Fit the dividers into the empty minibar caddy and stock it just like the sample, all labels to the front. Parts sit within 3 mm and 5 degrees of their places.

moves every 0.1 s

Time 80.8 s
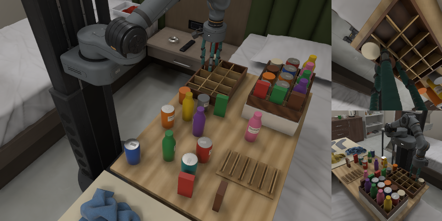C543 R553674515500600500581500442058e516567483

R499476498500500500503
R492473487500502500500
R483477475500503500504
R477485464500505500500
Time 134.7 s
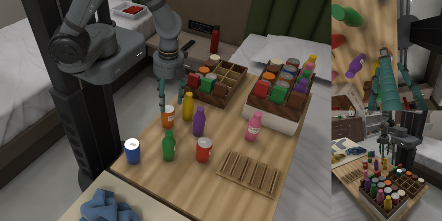C543 R501660432500600500400500491073e466539431

R500500500500500500500
hold
hold
R501512500
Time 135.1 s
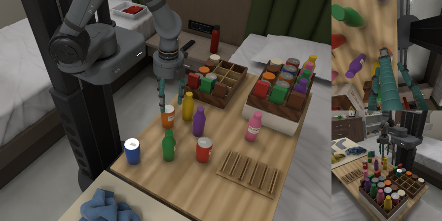C543 R501661432500600500400500492073e466539430

R501523500
R501527500
R500524500500500500460
R500515500500500500460
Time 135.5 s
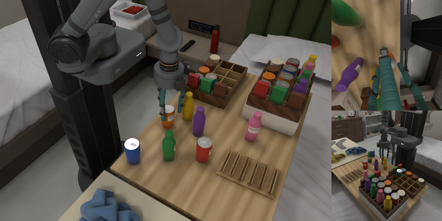C543 R501672432499600500400499491070e474545431

R500505500500500499460
R500501500500500499460
R500500500500500500460
R500500500500500500460
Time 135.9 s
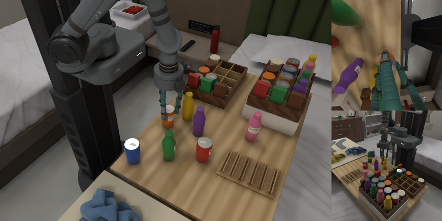C543 R501672432500600500400500492052e475546431

R500500500500500500490
R500500500500500500490
R500500500500500500490
hold
hold
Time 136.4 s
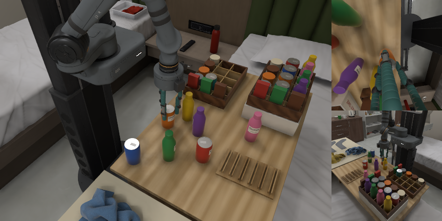C543 R501672432500600500400500492051e475546431

R500486500
R500470500500499500500
R501456502500497500500
R504448504500494500500
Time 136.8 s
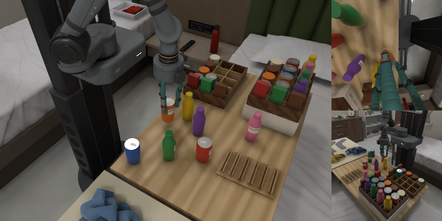C543 R501661432500600500401500490051e467539431

R508446508500487500500
R512449513500480501500
R516458519500471501500
R520467523500464501500
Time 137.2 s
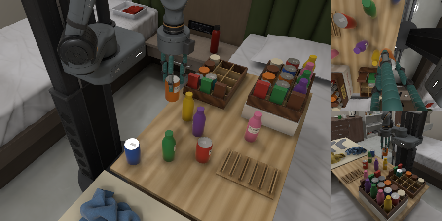C543 R506639437500600500408500461051e458531431

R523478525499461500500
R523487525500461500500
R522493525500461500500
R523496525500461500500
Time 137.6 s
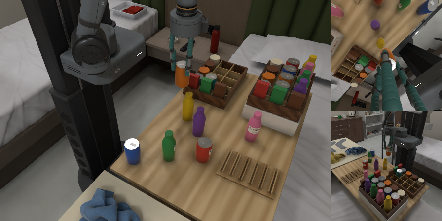C543 R516632448500600500445499416051e466531434

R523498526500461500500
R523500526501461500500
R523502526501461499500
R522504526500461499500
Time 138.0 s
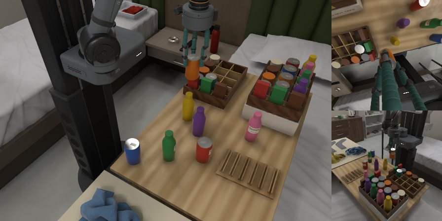C543 R526632459500600500502500400051e477533440

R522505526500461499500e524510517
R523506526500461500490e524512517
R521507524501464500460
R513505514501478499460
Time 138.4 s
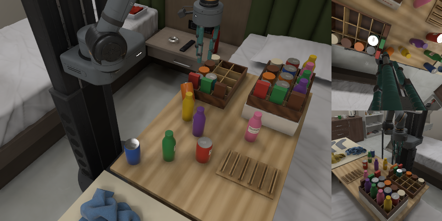C543 R536635470499600500556500417036e488538447

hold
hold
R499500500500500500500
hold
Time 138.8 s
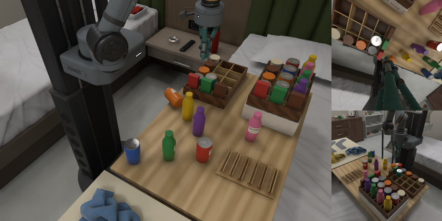C543 R537635471500600500562500421002e489538448

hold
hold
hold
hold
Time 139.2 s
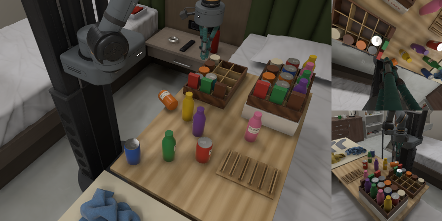C543 R537636471500600500562500421002e489538448

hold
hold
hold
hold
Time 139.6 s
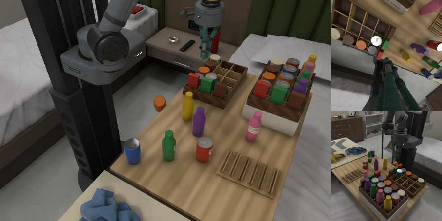C543 R537636471500600500562500421002e489538448

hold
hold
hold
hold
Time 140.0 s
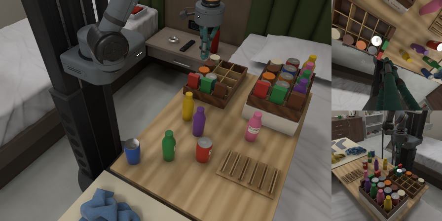C543 R537636471500600500562500421002e489538448

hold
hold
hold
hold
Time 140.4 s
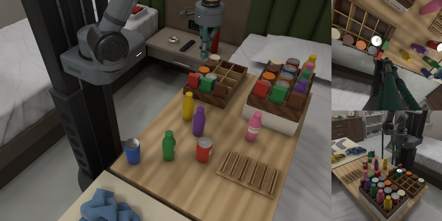C543 R537636471500600500562500421002e489538448

hold
hold
R494500507500510500510
R488501514500521500526
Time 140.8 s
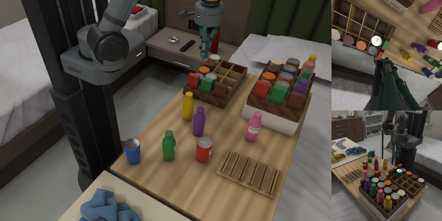C543 R536636472500600500557500418003e488538448

R482502521500529500500
R478503525500535500537
R476503527500538500500
R476502527500539500537
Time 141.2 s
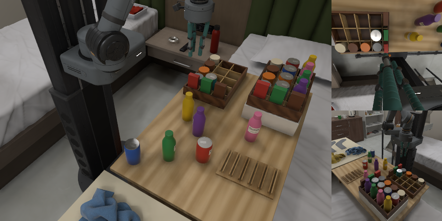C543 R527637483500600499511499401034e484537452

R476502527500539500500
R477503527501539500537
R477503527501538500500
R477502526500537501529
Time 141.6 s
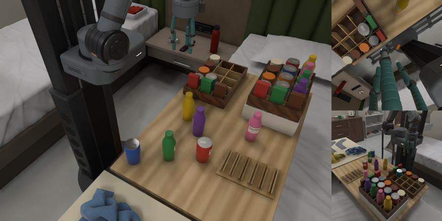C543 R517638495501600500454500411070e480538457

R480502522500532501500e492506511
R486502517501524500500
R492501508501513500500
R498500502
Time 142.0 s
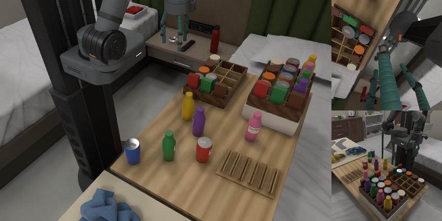C543 R511639502500600500425500434090e478539461

hold
hold
hold
R500501501500499500500
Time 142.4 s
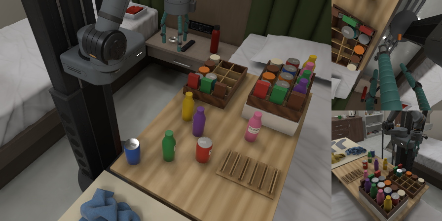C543 R511639502500600500425500434090e478539461

R499504503500496500500
R499507506499492501500
R498510510499487502500
R497513514499482502500
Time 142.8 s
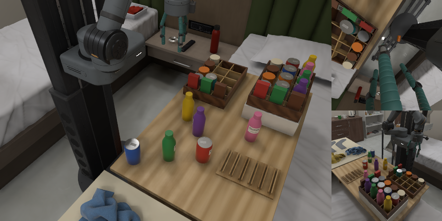C543 R510641504499600499431499427090e480541464

R495517516499479503500
R493520518499475504500e514509523
R492523521499471504500e515509528
R490526523499468505500e514511531
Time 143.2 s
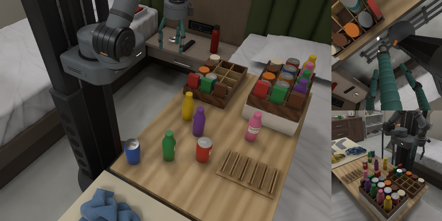C543 R508650513494600495466494406090e486545474

R486529525499465506500e513514536
R483531526500462506500e511515540
R481533526500460507500e508518542
R478534525500458508500e505520544
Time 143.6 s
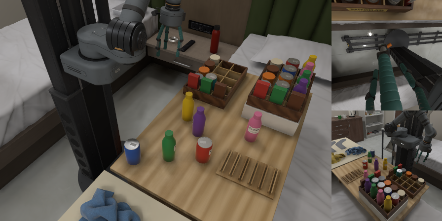C543 R501664524488599488523491403090e491552492

R475535524500456509500e501523546
R472536522501455510500e498524548
R470537520501454511500
R468537517501454511500
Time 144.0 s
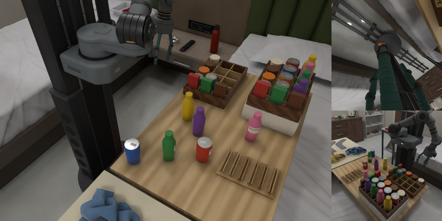C543 R489680534484596478580500440090e491563514

R466537514501454512500
R465536511501454512500
R465535507500456513500
R465533504500457514500
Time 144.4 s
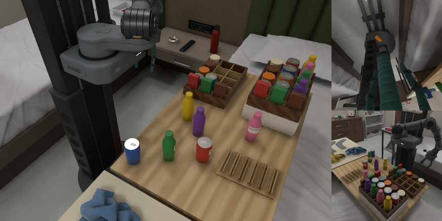C543 R476694539485594468599515497090e482578531

R466531500500458514500
R468529497500460514500
R470527495499463514500
R472525493499466513500
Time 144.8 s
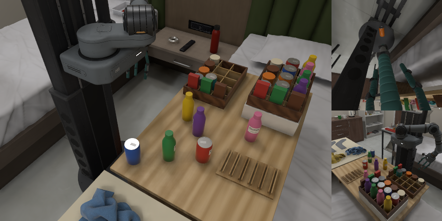C543 R459709538489590457572537559090e470591541

R475523491499468512500
R478520490498471511500
R481517490498474511500
R483515490498478510500
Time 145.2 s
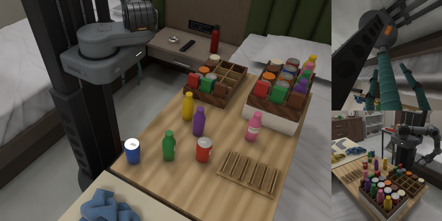C543 R449718534495587451531548582090e459601545

R486513490498481508500
R489510492498485506500
R492507494499488505500
R495505496500492504500
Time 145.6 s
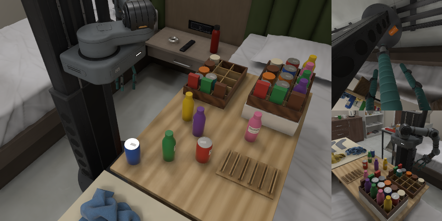C543 R444723531499585447505553585090e452606546

R498503497500496502500
R499501499
Re488488534
Re489488533
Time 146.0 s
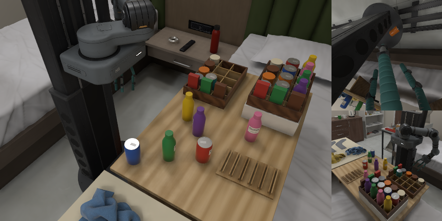C543 R444723530500585447501553585090e452607546

Re489488534
Re489488534
Re489488534
Re489488534
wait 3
R500502500
R500507500e500507501
R500511500e500513500
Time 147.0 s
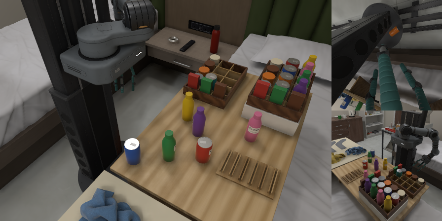C543 R444725530500585447502553585090e452608546

R500515500e500516499
R500519500e501519501
R500523500e500523502
R500524500e500524501
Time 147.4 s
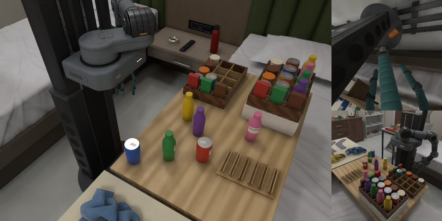C543 R444732530500585447501553585090e451617546

R500521500e501521500
R500517500e500518499
R500516500e500517500
R500517500e501517501
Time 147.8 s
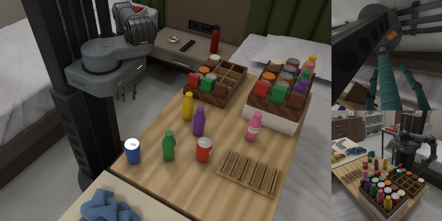C543 R444742530500585447501553585090e451625546

R500516500e500516500
R500514500e500515500
R500512500e500513500
R500511500e500512500
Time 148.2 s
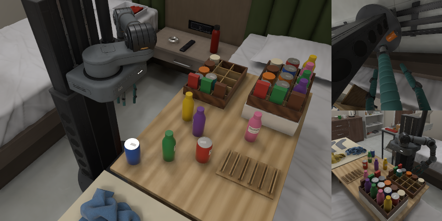C543 R444748530500585447502553585090e451631546

R500511500e500512500
R500511500e500512500
R500511500e500512500
R500511500e500512500
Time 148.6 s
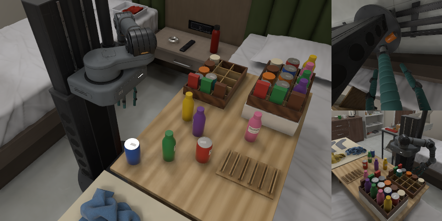C543 R443753530500585447502553585090e452636546

R500511500e500512501
R500510500e500510501
R500508500e500509500
R500507500e500508500
